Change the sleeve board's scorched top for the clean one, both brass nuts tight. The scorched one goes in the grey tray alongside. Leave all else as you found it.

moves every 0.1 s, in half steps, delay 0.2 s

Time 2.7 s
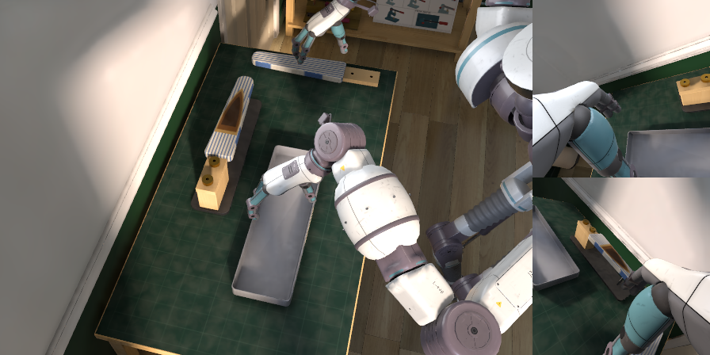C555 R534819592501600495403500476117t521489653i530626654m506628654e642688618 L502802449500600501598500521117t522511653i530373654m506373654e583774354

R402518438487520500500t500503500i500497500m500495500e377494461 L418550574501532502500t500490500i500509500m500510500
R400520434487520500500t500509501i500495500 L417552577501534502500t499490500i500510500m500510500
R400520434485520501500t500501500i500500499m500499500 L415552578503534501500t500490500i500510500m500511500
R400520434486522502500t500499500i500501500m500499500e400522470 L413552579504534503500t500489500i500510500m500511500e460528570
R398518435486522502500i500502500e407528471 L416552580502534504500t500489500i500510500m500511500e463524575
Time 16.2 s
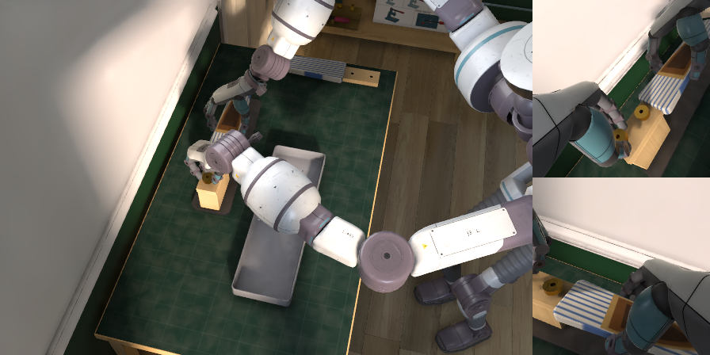C555 R464847546493595470403500524068t521512653i530601655m506600655e563718603 L453839496500600500576500435021t522460653i530421654m505417655e557794403

L497492488
L493484470
L485482441500502500500
L481490423t501482495i499511497m501508497
L481500423500502500500t502480493i499513496m501509496e511500466
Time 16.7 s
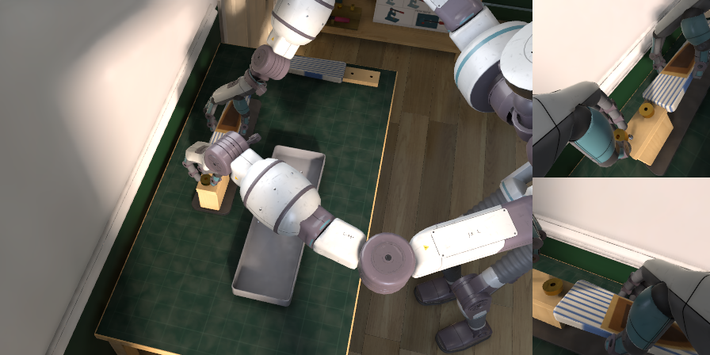C555 R464847546493595470403500524068t521512653i530601655m506600655e563718603 L452837492500600500576500435021t522461653i530421654m505417655e558793402

L485512436500502500500t502477492i499514496m501510496e509502473
L490530456500502500500e507514483
L493552470e507528492
L492584475e510544498
L493602477e511550499
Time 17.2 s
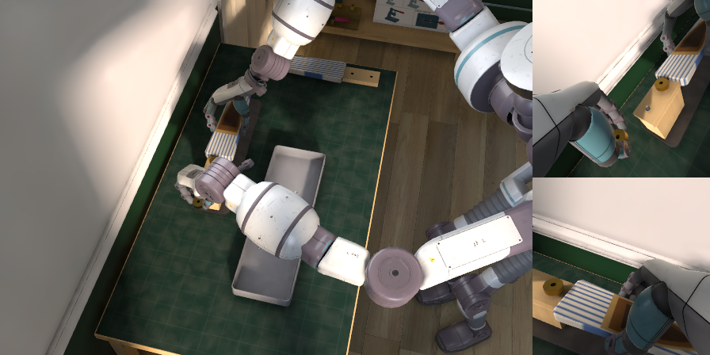C555 R464847546493595470403500524068t521512653i530601655m506600655e563718603 L448841475500600500574500433020t522460653i530421654m506418654e560794394

L496610482500502500500e512554506
L496596486e509548509
L497570495e507534510
L501548497e505522506
L502522499
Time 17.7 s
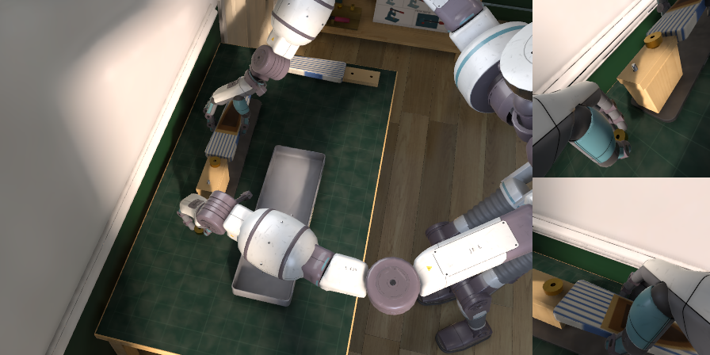C555 R464847546493595470403500524068t521511653i530601655m506600654e563718603 L447867470501600500574500433020t522460653i530421654m506418654e563807395

L502508499
hold
hold
L500500500
hold
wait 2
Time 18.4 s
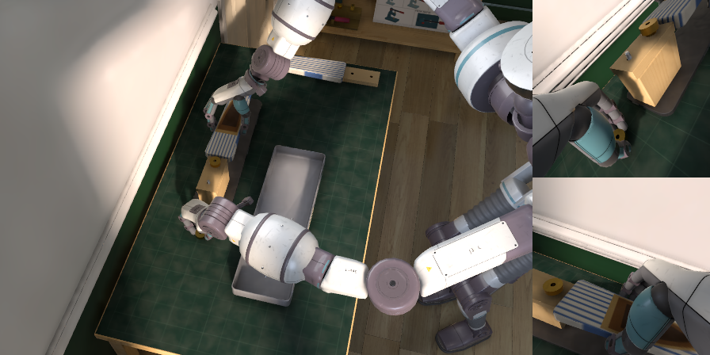C555 R464847546493595470403500524068t521512653i530601655m506600655e563718603 L447871470500600500574500433020t522460653i530422654m506418654e564810396

L500500500
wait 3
L500502500t501484495i500509497m500507497
L500504500500498500500t500495499i500503499m500502499
Lt500501500i500499500m500499500
hold
Li500499500m500499500
L500500500t500500499
L500484500t500503500i500497500m500497500
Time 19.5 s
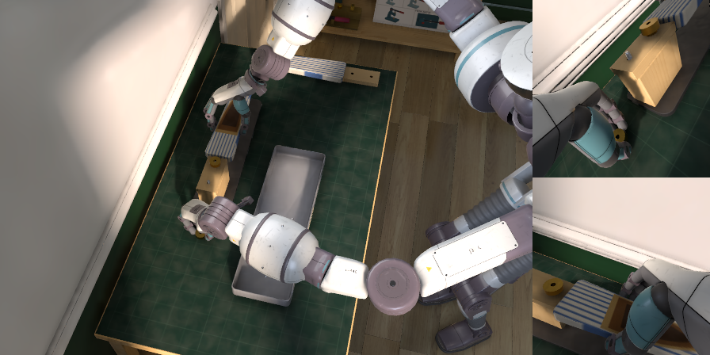C555 R464847546493595470403500524068t521512653i530601655m506600655e563718603 L447871470500600500574500433024t522463653i530420654m505416654e564810396

L500466500500502500500t500510500i500492500m500493500
L500450500i500493500
L501440502m500497500
L502420513500498500500t500502500m500501500e492458493
L504406522500496500500m500503500e488448494
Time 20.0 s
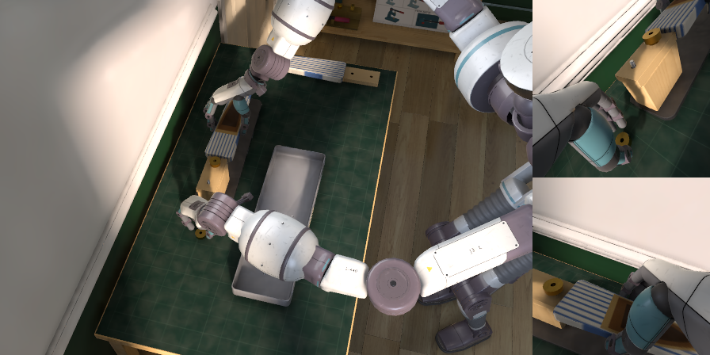C555 R464847546493595470403500524068t521512653i530601655m506600655e563718603 L447865470500600500574500433039t522470653i530413654m505410654e563808395

L507404528500496500500e488448499
L507416530499496498500
L505432529500496500500
L508456531500496500500
L511476546500494500500
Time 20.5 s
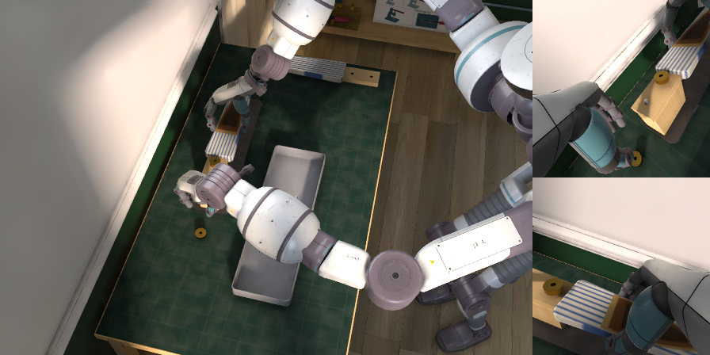C555 R464847546493595470403500524068t521512653i529601655m506600655e563718603 L448842476500600500576500435040t522472653i530412654m505412654e561795394

L514490566500490500500
L520500588500486500500e485486538
L524502602500486500500
L522506598500488500500
L520508584500488500500
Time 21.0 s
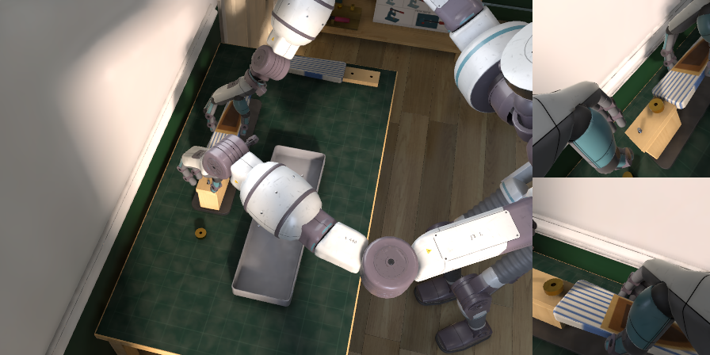C555 R464847546493595470403500524068t521511653i529601655m506600655e563718603 L452835491500600500581500441040t522472653i530412654m505412654e558791400

L515510559500490500500
L509510538
L503506516500498500500
hold
hold
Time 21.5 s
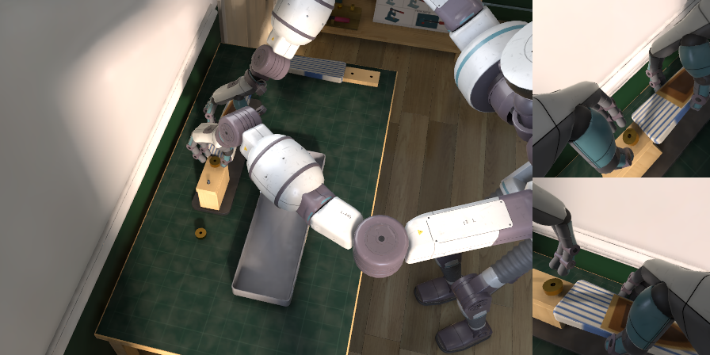C555 R464847546493595470403500524068t521512653i529601655m506600655e563718603 L456838511500600500586500449040t522472653i530412654m505412654e555791412

hold
L503512507
L509520518
L522518542e498498514
L533508551e494470512
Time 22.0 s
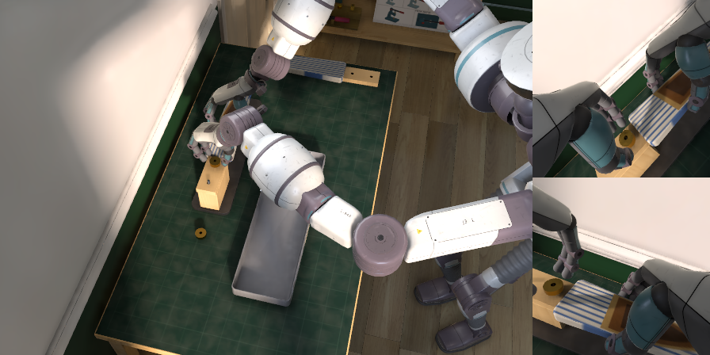C555 R464847546493595470403500524068t521512653i529601655m506600655e563718603 L457839512500600500586500449040t522472653i530412654m505412654e555792412

L524502500e500470478
L500500436e512488441
L460500415e508500461
L433508434m500505500e501504502
L453508503e493502541
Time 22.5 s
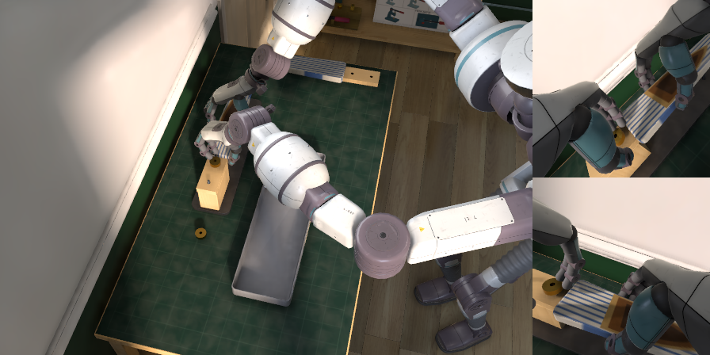C555 R464847546493595470403500524068t522512653i530601655m506600655e563718604 L460840512499600500586501449043t522472653i530412654m506407655e555788409

L491504569e488498563
L538500584e494496538
L564498556m500499500e502498495
L545502487e508502456
L505500427e515504433
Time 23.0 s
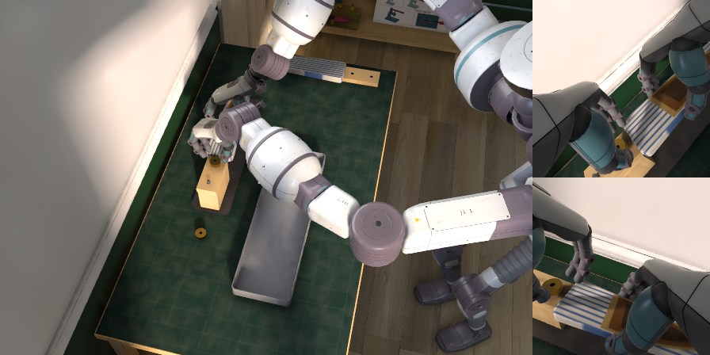C555 R464847546493595470403500524068t521512653i530601655m506600655e563718603 L458841519501600500586499449041t521473653i530412654m506412655e554788417

L460500415e511502457
L435506438m500507498e501504502
L453508504m500503499e492502544
L491506569m500501500e488498563
L538500584e495494536
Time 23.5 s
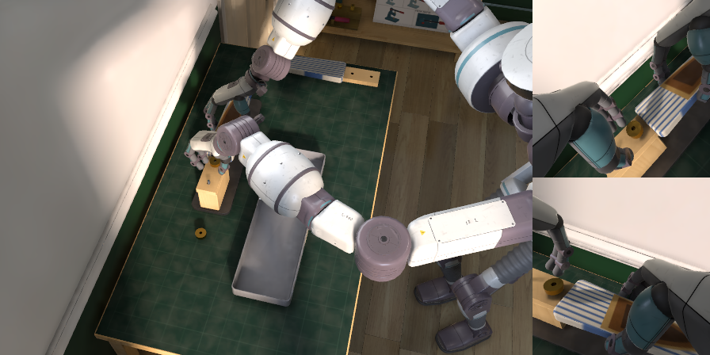C555 R464847545492595470403500524068t521511653i529601655m506600654e563718604 L453841506500600500586500449040t522473653i530412654m506412654e555788409

L564498556e502496495
L545500487t501497500e508502456
L505502427e514504436
L459502413e508502461
L434506436
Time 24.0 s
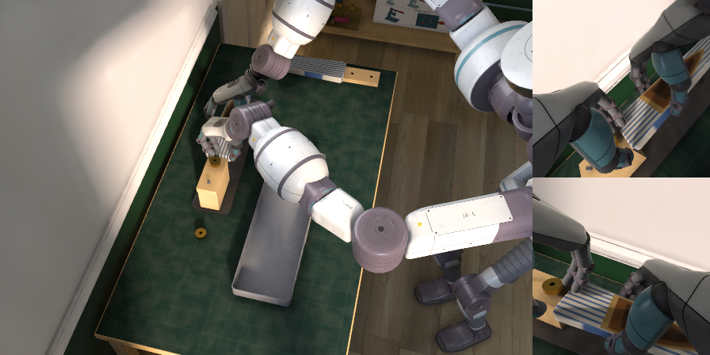C555 R464847546493595470403500524068t521512653i530601655m506600655e563718603 L462841516499600500586500449041t522472653i530412654m506409655e555788413

L453510503
L491504569
L538500584e495494536
L561498559e500492500
L529500500e503498479
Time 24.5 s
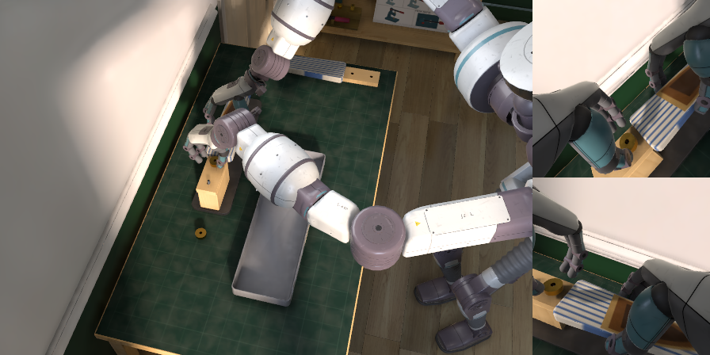C555 R464847546493595470403500524068t521511653i530600655m506600655e563718603 L454841515501600500586499449044t519476653i530412654m506412655e554789415

L484500452e505504473
L474502455e504502480
L488502484
hold
L501498502
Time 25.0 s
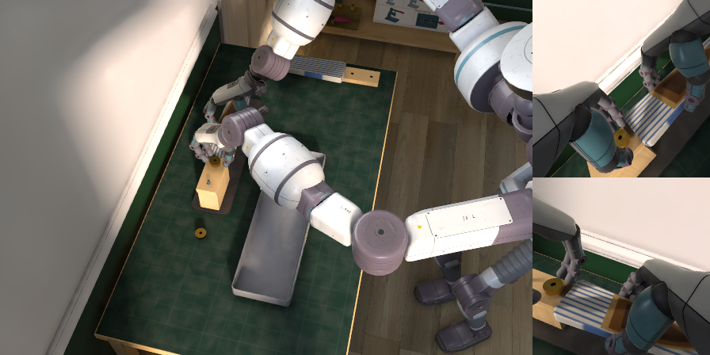C555 R464847546493595470403500524068t521512653i529601655m506600655e563718603 L457841513500600500586500449040t521472653i530412654m506412655e555788412

hold
hold
hold
L499500498
hold
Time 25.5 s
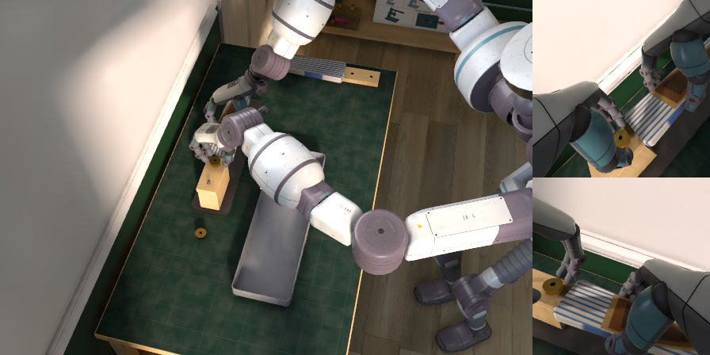C555 R464847546493595470403500524068t521512653i529601655m506600655e563718603 L457841513500600500586500449040t521472653i530412654m506412655e555788412

hold
hold
L507500497
L511500490
L501500475
L491502462
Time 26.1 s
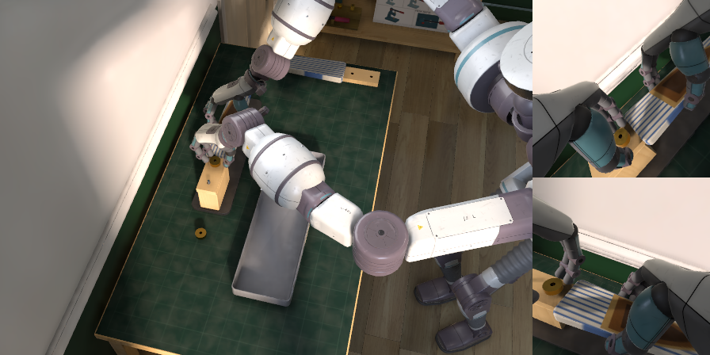C555 R464847546493595470403500524068t521512653i529601655m506600655e563718603 L458841512500600500586500449040t521472653i530412654m506412655e555788411

L497502453i499503500
L513504452i499506500
L531506468i499509499
L546506489i500510499e511498464
L545504516i501508499e507494481
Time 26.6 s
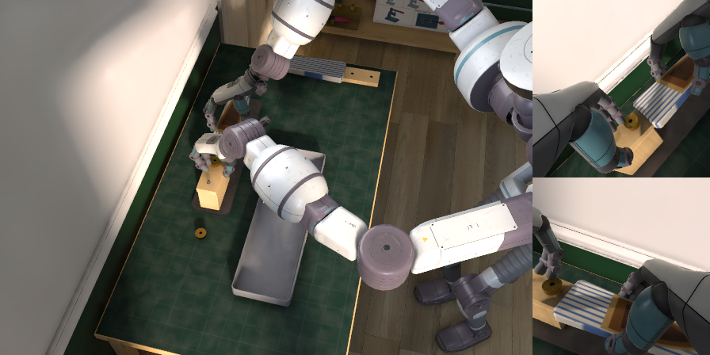C555 R464847546493595470403500524068t521512653i530601655m506600655e563718603 L459840502499600500586501450042t521472653i529407655m506412655e557789403

L537502536e498498505
L530502544i501501500e493498519
L522500542i500497500e494498520
L511500546i500496501m500497501e489498534
L493502545m500495501e487498544
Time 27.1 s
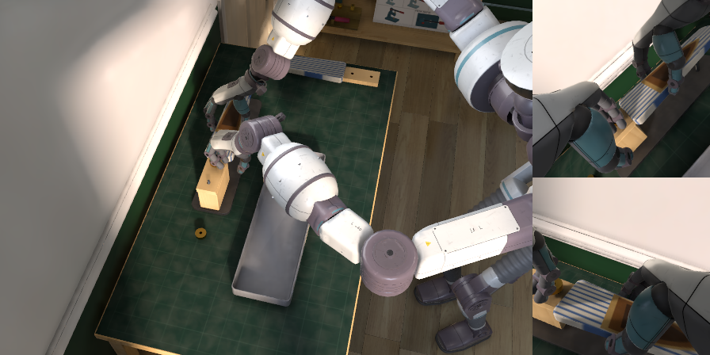C555 R464847546493595470403500524068t521512653i529601655m506600655e563718603 L469841508500600500586500450036t521472653i530416654m505415654e558788400

L472504535
L460504519m500492502
L454504491m500490503
L456506468m500490503
L462508452m499494502
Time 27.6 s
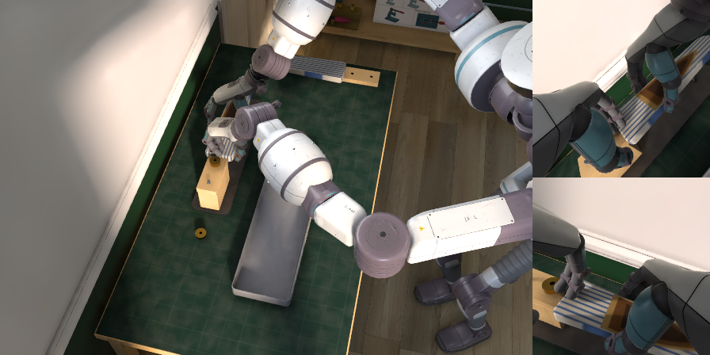C555 R464847546492595470403500524068t522511653i530601655m506600655e563718604 L465840518500600500586500449038t521472653i530412655m507415653e555788410

L472506451m499500501
L486502451m499503500e506496471
L501500451i499505499m500505499
L521500459i499509498
L538502473i500511498m500503499
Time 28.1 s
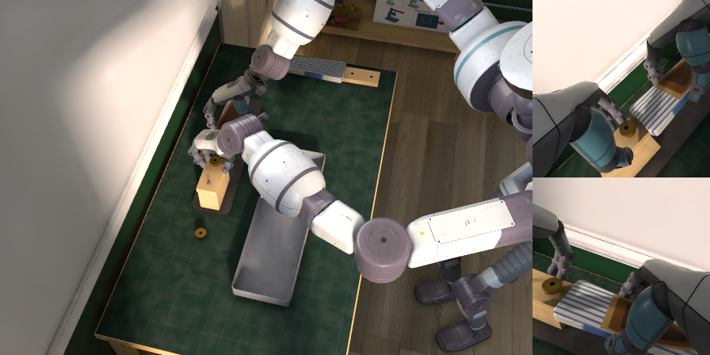C555 R464847546493595470403500524068t521511653i530600655m506600654e563718603 L457841506500600500586500449045t521472653i530404656m506408656e556788407

L547500500i501511498
L543498521
L536498538i501502500
L524500542i501498501e496496515
L514502544i500496501e492492526
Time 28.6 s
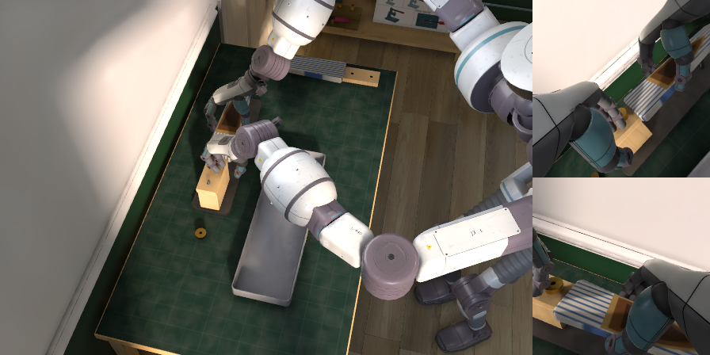C555 R464847546493595470403500524068t521512653i529601655m506600655e563718603 L467841505500600500586500450038t521472653i530416653m506412654e558789398

L505502548
L487504544m501494502
L468506531m501493502
L455506508m500492503
L453504485m499491503
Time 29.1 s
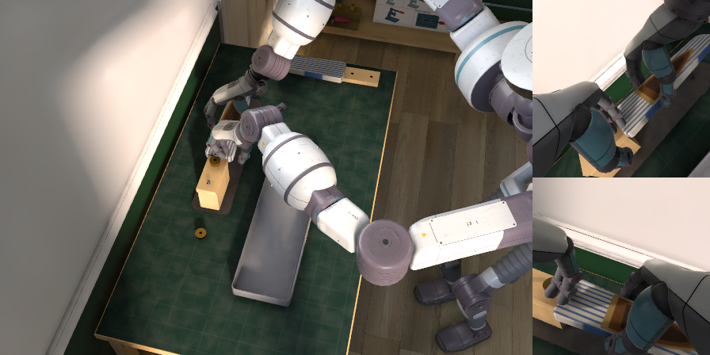C555 R464847546492595470403500524068t521512653i529601655m506600655e563718603 L468840516500600500586500449037t521472653i530412654m506417653e556788406

L458504462m499493502
L466504452m499499500e505498482
L479500450m499502500
L488498451m500504499
L506502453i500507499m500505499
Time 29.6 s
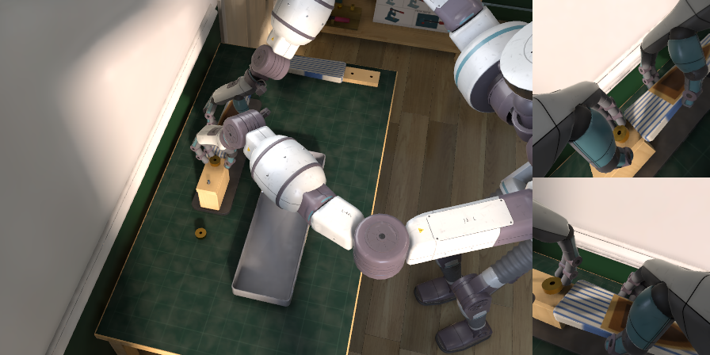C555 R464847546493595470403500524068t521511653i530601655m506600655e563718603 L458841511500600500586500449044t521472653i530408655m506407656e555788410

L528502462i500509499
L542500482i500511499
L548500508i501511499e508496474
L541500529i501505499
L530500539i501501500
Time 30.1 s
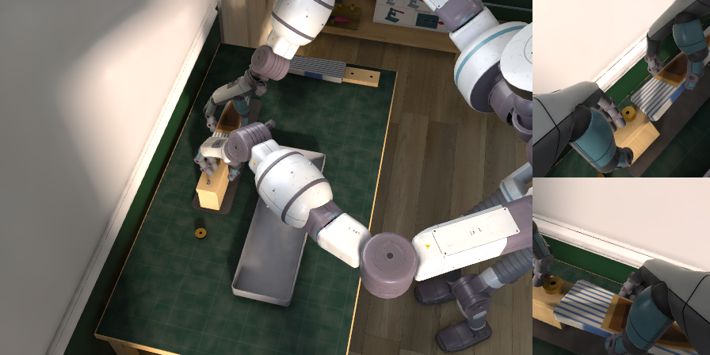C555 R464847545493595470403500524068t521512653i529601655m505600655e563718603 L463841502500600500587500450038t521472653i529415654m506412655e558789399

L522502542i500497500
L517502545i500495501
L498504547m500494501
L478506542m500493501
L462506522m500491502e490494540
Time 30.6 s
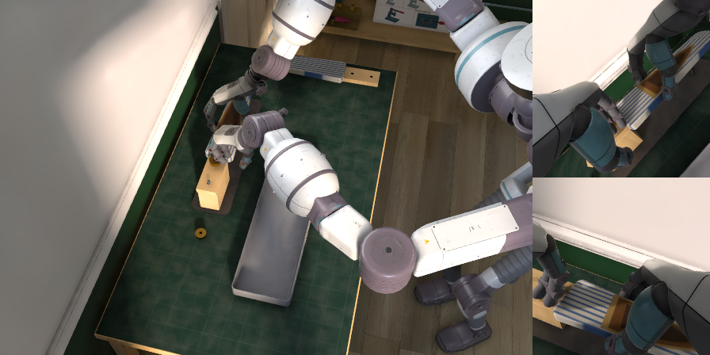C555 R464847545493595470403500524068t521512653i529601655m506600655e563718603 L470840512500600500586500450036t521472653i530413654m506417653e557789402

L453506500m500492503
L455502475m500494503
L465504464
L475502476m499502500
L483500497m499503499
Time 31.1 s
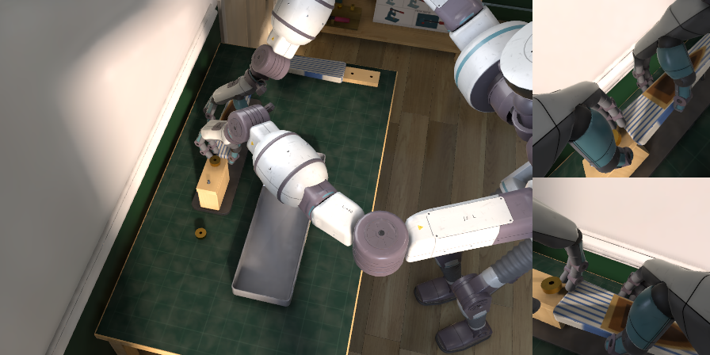C555 R464847546493595470403500524068t521511653i530600655m506600655e563718603 L460841514500600500586500449042t521471653i530412655m506406656e555788411

L491500504m500504499
hold
hold
Lm500501499
Li500502500m500503499
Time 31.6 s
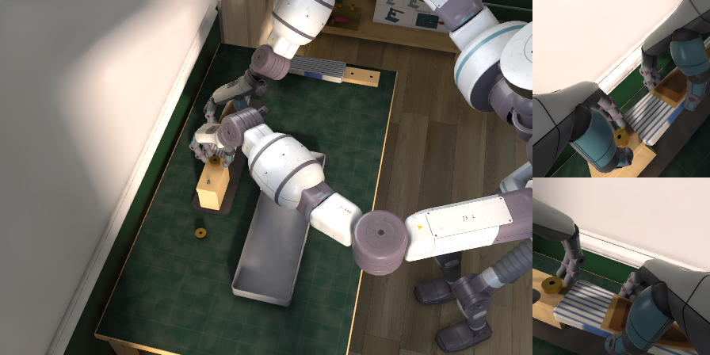C555 R464847546493595470403500524068t521512653i530601655m506600655e563718603 L457841513500600500586500449040t521472653i530412655m506411655e555789412

L500504500t500496500i500506500m500506500
L500506500500498500500m500505500
L500506500t500496500i500506500m500505500
Lt500497500i500501500m500501500
Lt500497501m500499500
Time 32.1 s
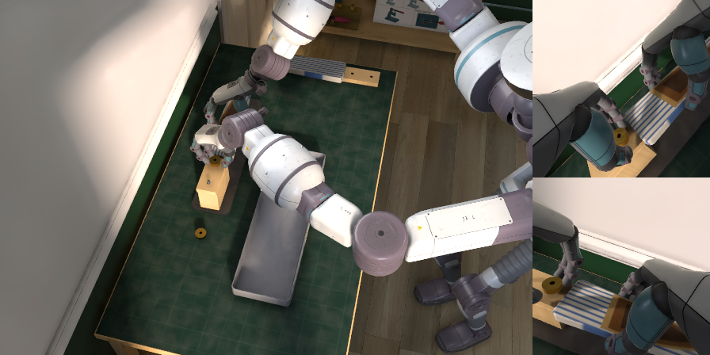C555 R464847546493595470403500524068t521511653i530601655m506600655e563718603 L457842513500600500587500450031t522468653i530417655m506416655e555789412

Lt500496501m500499500
Lt500496500
Lt500494500
Lt500494500
L500500500500498500500t500496499i499504499m500502499
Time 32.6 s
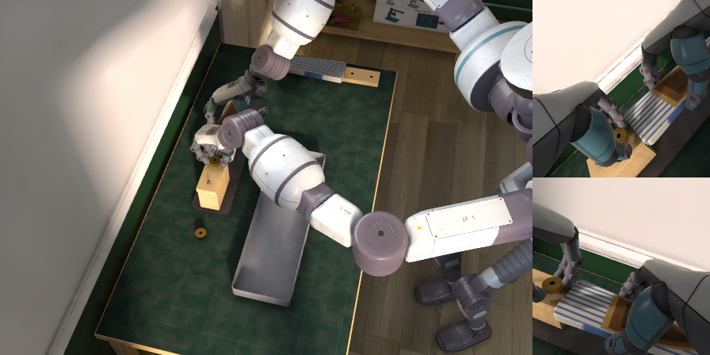C555 R464847546493595470403500524068t521512653i530601655m506600655e563718603 L457842513500600500587500450027t522463654i530417655m506416655e555789412

L500496500500490500500t501489496i499510497m500505498
L498494501500484500500t501481493i499515496m500508497
L498490501500484500500t502478492i500517495m500508497
L500488500500486500500t502478492
L499488498499488503500t502478492m501508497e498484501
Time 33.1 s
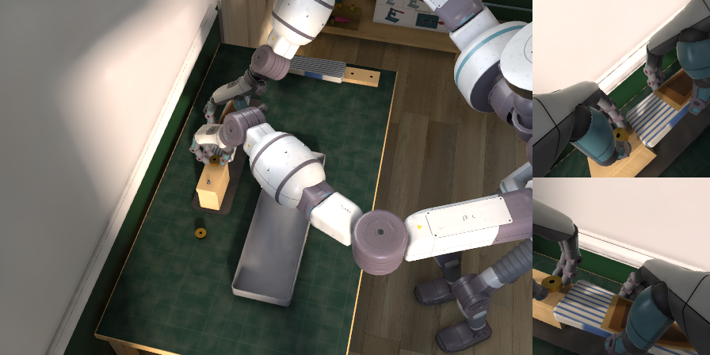C555 R464847546493595470403500524068t521511653i530601655m506600655e563718603 L457841513500600500590500457022t522460653i530418654m506417654e555788412

L500492500
L500496500500498500500
hold
Lt502477492i499516495m500509497
hold
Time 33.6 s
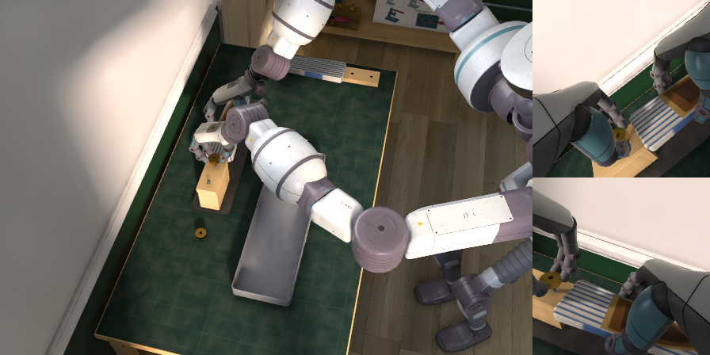C555 R464847546493595470403500524068t521511653i530601655m506600655e563718603 L457839513500600500593500464021t522460653i531419654m506417654e554786413

hold
L501500502
L502500504
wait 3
L500490487
L501480471500502500500
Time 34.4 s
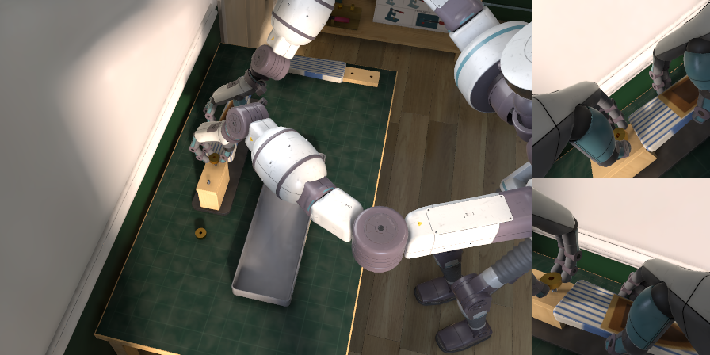C555 R464847546493595470403500524068t521512653i530601655m506600655e563718603 L457839513500600500593500464021t522460653i531419654m505417654e554786413

L503472445
L505472422500504500500e515486433
Rt502536494 L506472400e522484416
L507470388501504497500e529488411
L508470386501506497500e530492415
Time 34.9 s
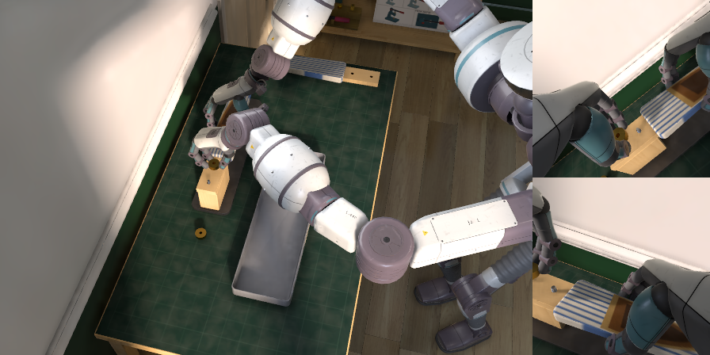C555 R464847546493595470403500524068t521511653i530601655m506600654e563718603 L458834502499600500592501462021t522460653i531419654m505417654e556784403

L507470384499506498500e534492417
L507470384500506500500e536492421
L507468384502506499500e539490424
L507468384501504497500e540490430
L505468385499504498500e539492437
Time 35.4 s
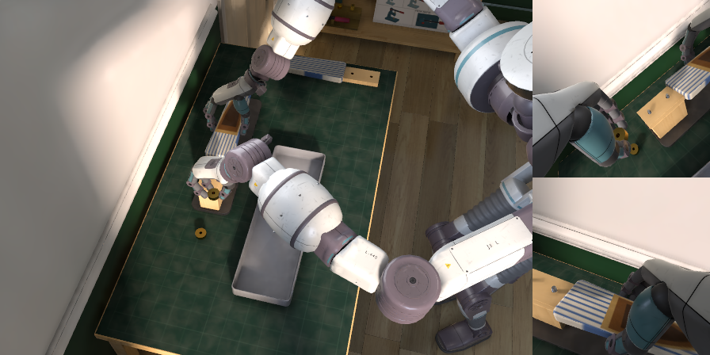C555 R464847546493595470403500524068t521512653i529601655m506600655e563718603 L460826471499600500590501457021t522460653i531420654m505417654e565781379

R500496500 L506470387499506498500e539492442
R500490500 L507470384500506500500e540494444
R500480500 L507468384500504500500e542490444
R502472499 L509470387499504498500e538490453
R502468499 L507470399499504498500e533492462
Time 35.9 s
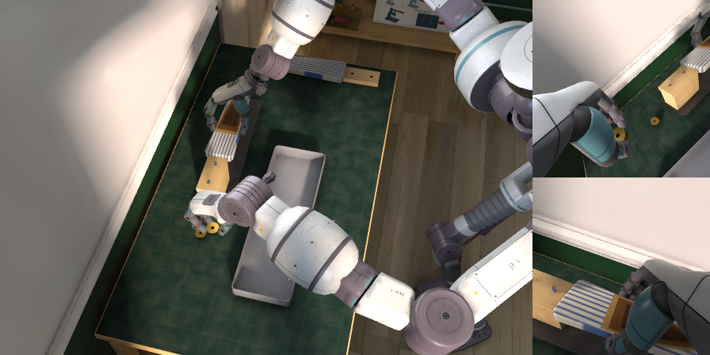C555 R464847546493595470403500524068t521512653i529601655m506600655e563718603 L461818440500600500588500453021t522460653i531420654m505417654e577780361

R501468502e513478494 L505474413500504500500e527494472
R499472503e512488503 L502484435e519496480
R498480501e508492503 L502490457500502500500
R500490500e503496501 L502496481
Re502498499 L500498496
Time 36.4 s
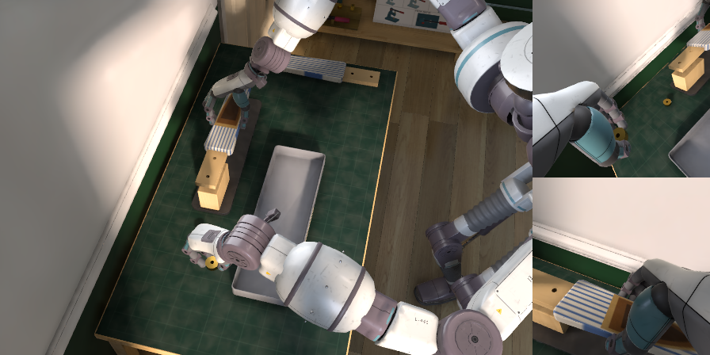C555 R464839546492595470403500524068t521512653i529601655m506600655e566712602 L463811414500600500587500450021t522460653i531420654m505417654e585778351

L500500500
hold
hold
hold
R508488489e506500508
